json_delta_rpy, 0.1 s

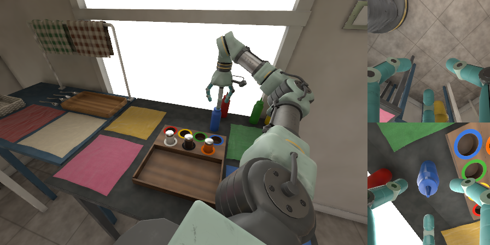R 292 -665 169, 0 0 -100, 58 81 0, 69, tips 0 -43 146, 37 21 147, -37 21 146. L 419 300 199, 0 0 -100, 0 100 0, 58, tips 0 37 146, 32 -19 147, -32 -19 147. Base. Head -55 38. Camera 73 -72 525, 45 -65 -62, -82 -57 0

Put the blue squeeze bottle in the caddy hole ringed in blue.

{"left": {"grip": 0.40}}
